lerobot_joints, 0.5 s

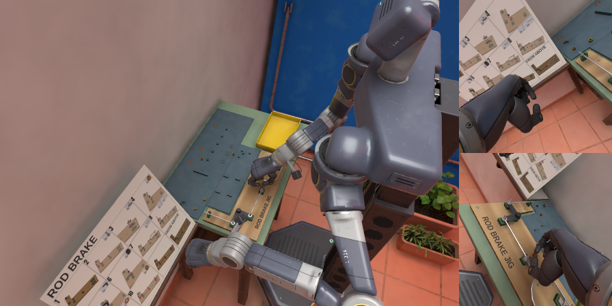R joints 48 15 -117 114 -12 -79 43, 295 57 44, 1 1 -100, 87 49 2, 3, tips 18 33 106, 19 58 108, 6 45 63, -10 43 56, -22 42 51. L joints -66 -65 68 111 55 -44 6, 361 397 64, 0 0 -100, -100 1 0, 3, tips 18 -34 106, 18 -60 108, 7 -44 74, -10 -40 66, -22 -39 60. Torso joints 656. Base. Camera 138 705 1005, 26 -59 -76, -92 -39 0
{"right_j1.pos": 48.1, "right_j2.pos": 14.8, "right_j3.pos": -116.5, "right_j4.pos": 114.2, "right_j5.pos": -11.9, "right_j6.pos": -78.8, "right_j7.pos": 42.6, "right_grip.pos": 3, "right_thumb_x.pos": 17.8, "right_thumb_y.pos": 33.4, "right_thumb_z.pos": 106.4, "right_index_x.pos": 18.8, "right_index_y.pos": 57.9, "right_index_z.pos": 107.9, "right_middle_x.pos": 6.5, "right_middle_y.pos": 45.1, "right_middle_z.pos": 62.7, "right_ring_x.pos": -10.1, "right_ring_y.pos": 43.2, "right_ring_z.pos": 55.7, "right_little_x.pos": -22.0, "right_little_y.pos": 42.2, "right_little_z.pos": 50.8, "left_j1.pos": -66.0, "left_j2.pos": -64.7, "left_j3.pos": 68.4, "left_j4.pos": 111.1, "left_j5.pos": 55.1, "left_j6.pos": -44.0, "left_j7.pos": 5.7, "left_grip.pos": 4, "left_thumb_x.pos": 17.7, "left_thumb_y.pos": -33.7, "left_thumb_z.pos": 106.3, "left_index_x.pos": 18.5, "left_index_y.pos": -60.4, "left_index_z.pos": 107.7, "left_middle_x.pos": 6.6, "left_middle_y.pos": -43.9, "left_middle_z.pos": 74.2, "left_ring_x.pos": -9.8, "left_ring_y.pos": -40.0, "left_ring_z.pos": 65.9, "left_little_x.pos": -21.7, "left_little_y.pos": -38.7, "left_little_z.pos": 59.5, "t1.pos": 656.3, "forward.pos": 0.0, "left.pos": 0.0, "turn_left.pos": 0.0}

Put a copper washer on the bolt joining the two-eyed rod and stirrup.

{"right_j1.pos": 48.1, "right_j2.pos": 15.5, "right_j3.pos": -118.6, "right_j4.pos": 113.7, "right_j5.pos": -12.6, "right_j6.pos": -78.5, "right_j7.pos": 44.9, "right_grip.pos": 0, "right_thumb_x.pos": 17.7, "right_thumb_y.pos": 38.0, "right_thumb_z.pos": 104.2, "right_index_x.pos": 19.4, "right_index_y.pos": 52.9, "right_index_z.pos": 105.5, "right_middle_x.pos": 6.5, "right_middle_y.pos": 44.9, "right_middle_z.pos": 63.3, "right_ring_x.pos": -10.2, "right_ring_y.pos": 43.5, "right_ring_z.pos": 55.5, "right_little_x.pos": -21.6, "right_little_y.pos": 42.2, "right_little_z.pos": 50.8, "left_j1.pos": -66.0, "left_j2.pos": -64.7, "left_j3.pos": 68.4, "left_j4.pos": 111.1, "left_j5.pos": 55.0, "left_j6.pos": -44.0, "left_j7.pos": 5.7, "left_grip.pos": 4, "left_thumb_x.pos": 17.8, "left_thumb_y.pos": -33.8, "left_thumb_z.pos": 106.3, "left_index_x.pos": 18.6, "left_index_y.pos": -60.8, "left_index_z.pos": 107.7, "left_middle_x.pos": 6.6, "left_middle_y.pos": -44.0, "left_middle_z.pos": 74.4, "left_ring_x.pos": -9.8, "left_ring_y.pos": -40.8, "left_ring_z.pos": 65.3, "left_little_x.pos": -21.5, "left_little_y.pos": -38.7, "left_little_z.pos": 59.6, "t1.pos": 656.3, "forward.pos": -0.2, "left.pos": 0.1, "turn_left.pos": 0.0}
